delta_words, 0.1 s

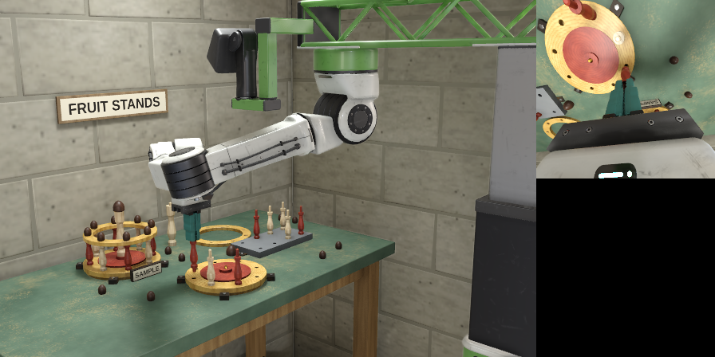R -208 482 1528, 0 100 0, -69 0 -72, 6. Base. Camera 625, 0 21 98, 100 1 0

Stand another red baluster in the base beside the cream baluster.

R down 3 near 1 tipaway 0 close 6 B500500500
